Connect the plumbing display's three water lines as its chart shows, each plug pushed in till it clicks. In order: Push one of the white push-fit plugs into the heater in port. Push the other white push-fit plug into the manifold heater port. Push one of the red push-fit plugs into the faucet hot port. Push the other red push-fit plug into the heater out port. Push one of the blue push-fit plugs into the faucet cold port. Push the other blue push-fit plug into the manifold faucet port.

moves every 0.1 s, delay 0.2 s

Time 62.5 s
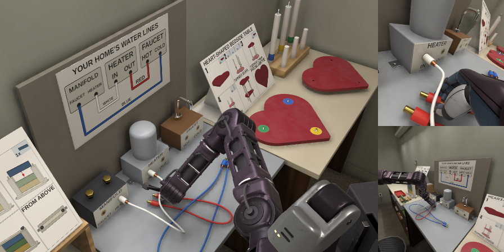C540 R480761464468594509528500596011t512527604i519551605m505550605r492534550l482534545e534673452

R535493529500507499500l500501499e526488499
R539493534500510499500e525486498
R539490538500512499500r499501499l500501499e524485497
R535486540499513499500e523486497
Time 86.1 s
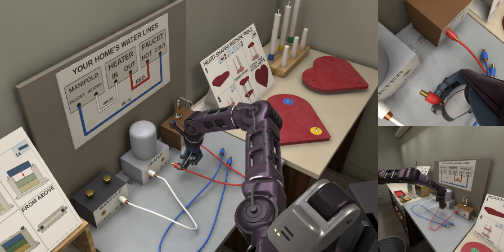C540 R494749487452575454542566563011t511526604i520551605m505549605r492535547l482535542e550668452

R498505502
R497504502498502501500t504515495m499492496r500501500
R498502501500501500500
hold
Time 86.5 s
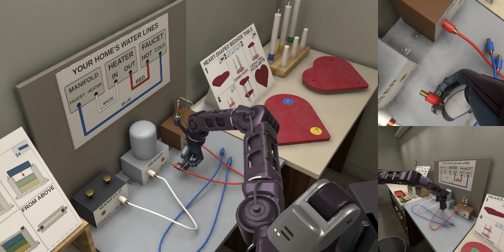C540 R494751489445568451543573553011t511526604i520551605m505549605r492535547l482535542e548671452

hold
hold
hold
R496500501
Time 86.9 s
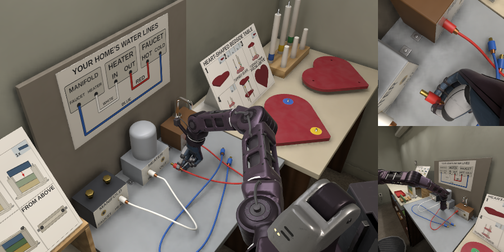C540 R493752489445568452543573553011t512526604i520551605m504549605r492536547l482535542e547672452

R492500504
R488500506499501499500
R487500507
R488500507499501499500
R490500506
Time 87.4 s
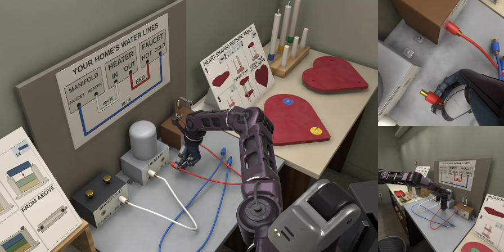C540 R490752491445568451544573552011t512526604i520551605m504549605r492536547l482535542e542674453

R492499505
R493499504
R493499503
R493499502
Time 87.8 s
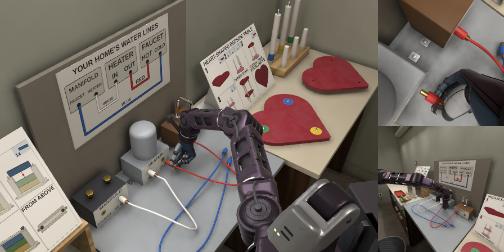C540 R487752494445568451545573551011t512526604i520551605m504549605r492536547l482535542e536676452

R495499502t502515495i498491497
hold
R498499500t503516495i498490497
Rt504519494i498489496m500491496
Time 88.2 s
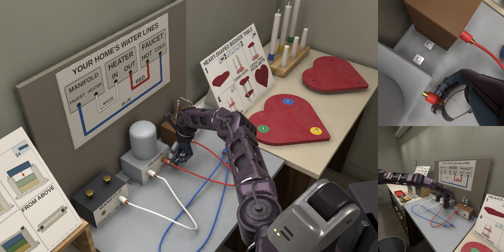C540 R485752495445568451545573551011t511526604i520551605m504549605r492536547l482535542e533677452

Rt504521492i498488495m500490495
Rt505522492
hold
R498498499t507534483i498482492m500484491l500500501
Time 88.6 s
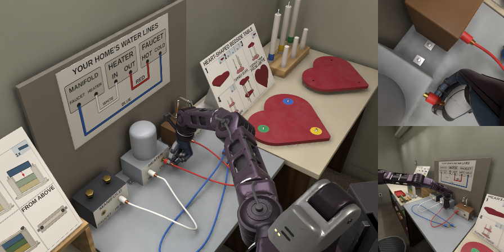C540 R485753496445568451545573551011t511526604i519550605m504549605r492536547l482535542e533677452

R497498499t509544471i497476487m499478486
R494498500t510544469i495475486m499477485
R491498501t510545468i494476488
R489497501i495475487m499476485
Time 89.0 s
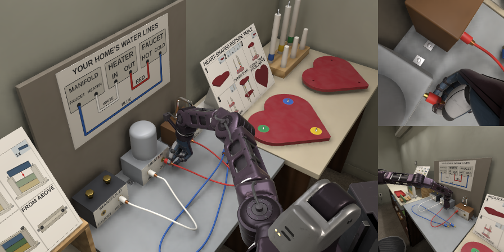C540 R484752496445568451545573551009t510528604i520550605m505549604r492536547l482535543e532677452

R488497501
R486496501
R485496502
R484496501
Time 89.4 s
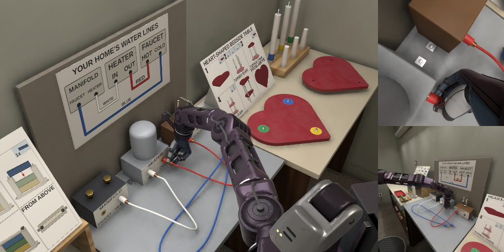C540 R483752497446568451546573551009t509529603i520551605m504550605r492536547l482535543e528678451

R484496501
hold
hold
hold
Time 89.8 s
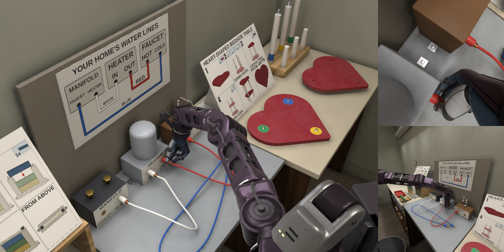C540 R481752497447569451547573551009t509530603i520552606m504551606r492536547l482535543e526679451

hold
R494498499
R499499497
R503500496
R505501496
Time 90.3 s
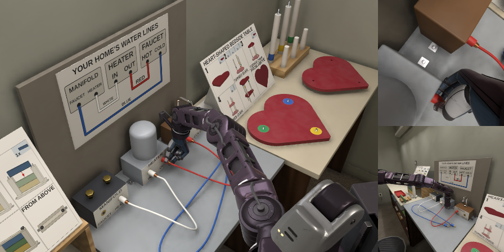C540 R482752497446569451546573551009t510530603i520552606m504550606r492536547l482535543e527678451

R504500496
R503500496
hold
hold
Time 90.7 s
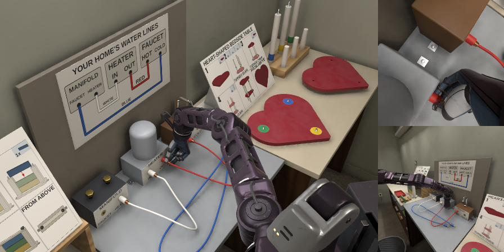C540 R482752496445568452545573551009t512529603i521552606m505550606r492536547l482535543e531677452

R502499497t505536479i495479491m499481489
R502499498t501514495i498493498m500493497
Rt500499500i499501500m500501500
R502498498t499498500i497504500m499503500
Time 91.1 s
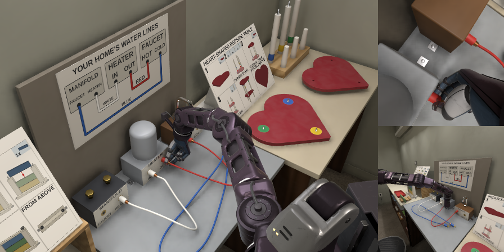C540 R483752496445568452545573551009t513529604i525551606m505550606r492536547l482535543e531677452

R504494496t499496500i500505500m499505500
R506488495t500489500i500512499m499513499r500500501l500499503
R509476492i498509499m500510499r500498505
R512465489t500493500i498504499m501506499r500499504l500499503
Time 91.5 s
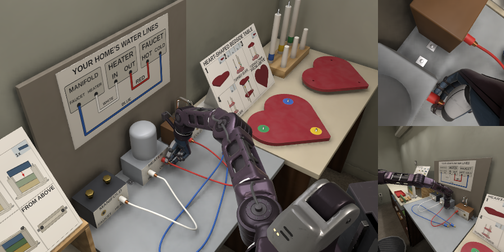C540 R484751496445568451545573551018t512525604i522556606m505554606r492536547l482535543e534676452

R517455486t500498500m501501500r500497504
R520451484r500498503l501498503
R521452483r500499503
R520456484l501499502e529471491
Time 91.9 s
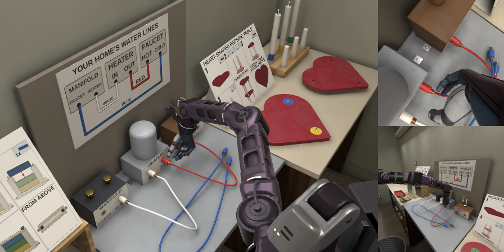C540 R489737492445568452545573552034t512516604i520563605m505563605r492533552l481534547e549669452

R517464485l500500501e519468491
R513472488r500501501l500500501e513473491
R508481491e508484494
R505487494
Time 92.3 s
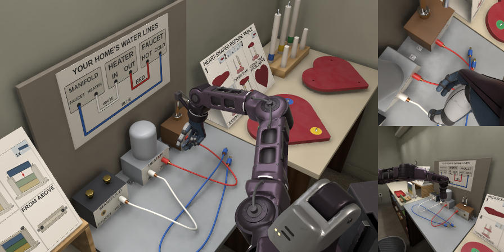C540 R497721487445568452545573552034t512516604i520562605m505562605r492533555l482533549e559657448

hold
R501497498
hold
hold
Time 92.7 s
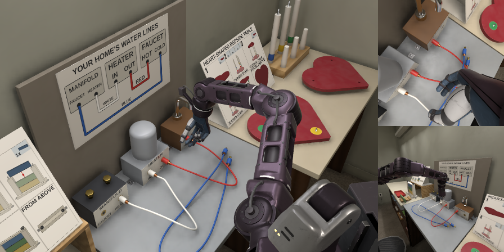C540 R499717485445568451545573551034t512516604i520562605m505562605r492534555l482532550e561655447

R499500499
B497498504
B487491516
B474481534
B463472549
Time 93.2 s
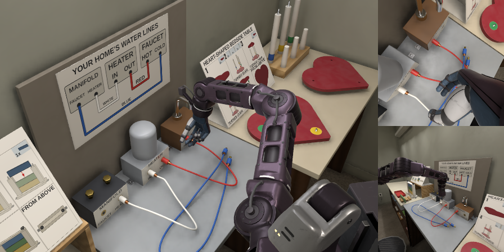C540 R497717485446568451544573552034t512516604i520562605m505562605r492534555l482532550e560655449

B456467558
B454466559
B458469555
B467475544
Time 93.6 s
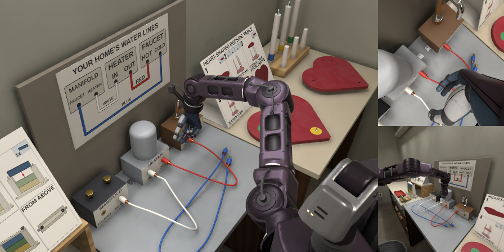C540 R490717490454568442535573558034t512516604i520562605m505562605r492534555l482532550e557655463

B479484529
hold
hold
hold
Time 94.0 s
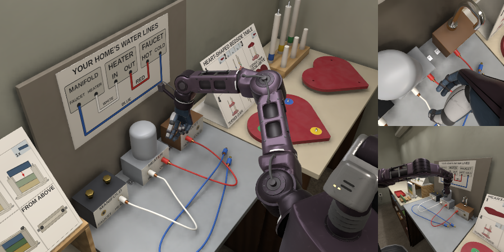C540 R485717491460568439530573561034t512516604i520562605m505562605r492534555l482532550e555654470

hold
hold
hold
hold
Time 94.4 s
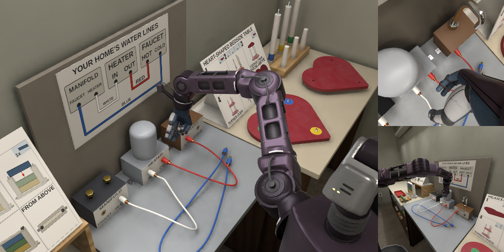C540 R485717491459568439530573561034t512516604i520562605m505562605r492534555l482532550e555655470

hold
hold
hold
R500499498502502499500
R500498497503505497500
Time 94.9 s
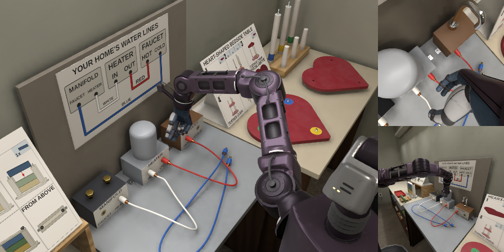C540 R485717491459568439530573561034t512516604i520562605m505562605r492534555l482532550e555655470

R501496497506509494500
R502496498509513492500
R505496499512518490500
R507497500513521488500
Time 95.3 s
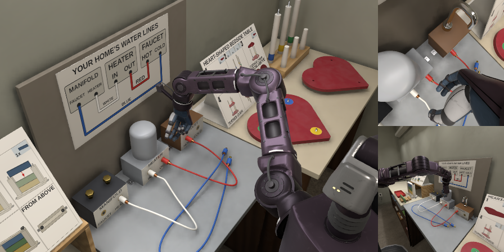C540 R486716491458575448541566562034t512516604i520562605m505562605r492534555l482532550e554650469

R511499502512523487500
R513502505511523487500e481481491
R516504508511524487500e477482490
R518505509511524487500e473483489
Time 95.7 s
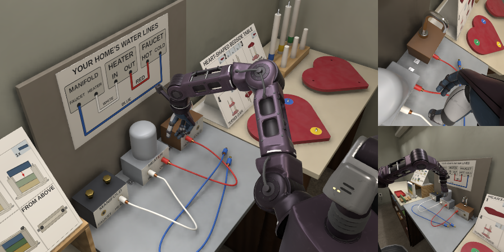C540 R490717493460588474568547555034t512516604i520562605m505562605r492534555l482532550e549642465

R521507511510524487500e471487489
R523509513510524487500e469492490
R525511514509524487500e467498491
R527513515509524487500e465503492
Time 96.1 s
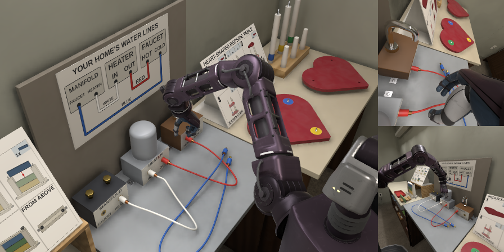C540 R498720499471596499590527535034t512516604i520562605m505562605r492534555l482532550e539636461

R530516517509524487500e464511494
R532518518508524487500e464520498
R535523518507524487500e471530503
R538526518507524487500
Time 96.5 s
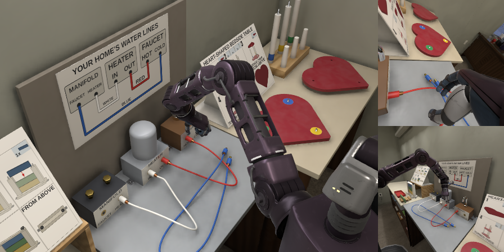C540 R510726506491598517600508505034t512516604i520562605m505562605r492534555l482532550e526639458

R540533514506523489500
R539535507505521492500
R530534495502515499500
R519528486500507504500
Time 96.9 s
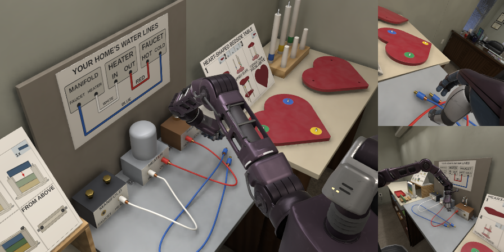C540 R525738513512596524597494474034t512516604i520562605m505562605r492534555l482532550e521654462

R510520484499502506500
R505513489
R502506494500500502500
R500503497
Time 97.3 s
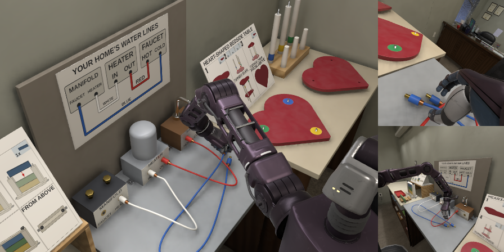C540 R531747508508597523595500468034t512516604i520562605m505562605r492534555l482532550e522656463

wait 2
R500499499
R501499501t500504500i500496500m500496500
R501499504499499500500
R503502511497498501500t500500501i500501500m500499500
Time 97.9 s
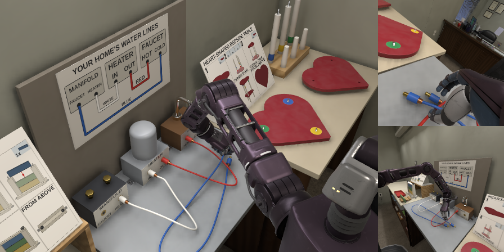C540 R531748508508597523595500468034t512516604i520562605m505562605r492534555l482532550e522656463

R504506518493497502500t501511498i499496499m500495498r500500499l500501499
R505512520492496503500t500501500i500499500m500499500r500500501l500501500
R504518517494496502500t501511497i499494499m500494498r500500499l500500499
R503520511496497501500t499496501i500500501m500502501r500500501l500500501
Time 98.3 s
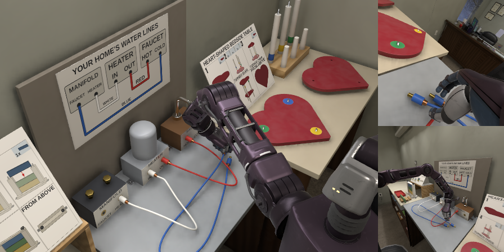C540 R532749513506598517596500471023t513523604i520559604m505557604r492534555l482533549e523663465

R502517504i500501501m500502501
R501513501
R500509499
R500507499t500499500
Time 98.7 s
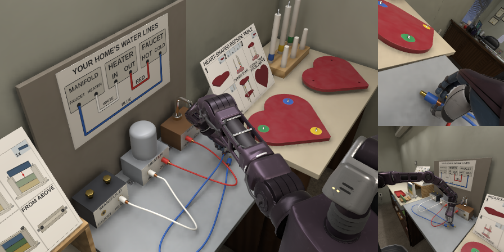C540 R533757517504599512597499474024t512522604i520558605m505558605r492534556l482533550e523672466

R500505499
R500504499
R500503498
R500502498
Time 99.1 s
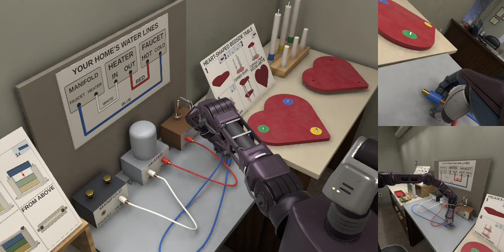C540 R533760517504599512597499474026t512520604i520558605m505558605r492534556l482533550e523675466

hold
hold
hold
R500498499t500505500i500495500m500495500
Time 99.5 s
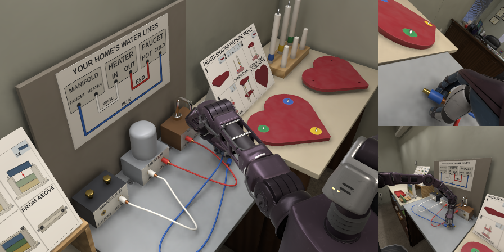C540 R533761517504599512597499474026t512520604i520558605m505558605r492534556l482533550e523676466

R501497498
R501497498t500505500i500494500m500495500
Rt500504500i500494500m500494500
Rt500504500i500494500
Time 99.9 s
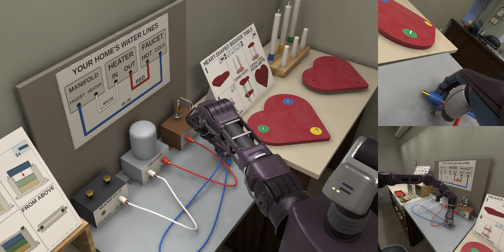C540 R533760517504599512597500474017t512525604i520554606m505554605r492534556l482533550e523675466

Rt500501499i500498499m500499499
Rt501511497i499496498m500496498r500500499l501500499
Rt502520493i498492497m499492496r500500497l501500498
Rt503525490i498489496m499489495
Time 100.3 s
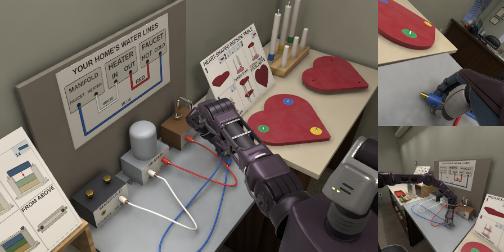C540 R533760517504599512597499474014t512525604i520551605m506552605r492534556l482533550e523675466

Rt503523491i498488496l500500498
Ri498487495m500489495r500500498l500500498
Rr500500498
Rr500500498l501500498
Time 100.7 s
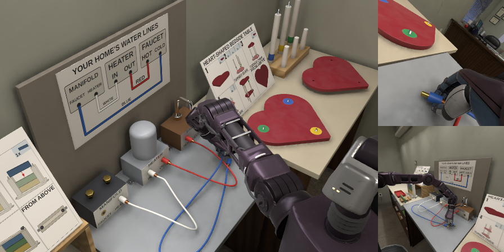C540 R533760517504599512597499474012t512527604i520551606m505551605r492534553l482533547e523675466

hold
Rr500500498l500500498
R500496499
R500490499
R499485500501497500500r500501498l500501499
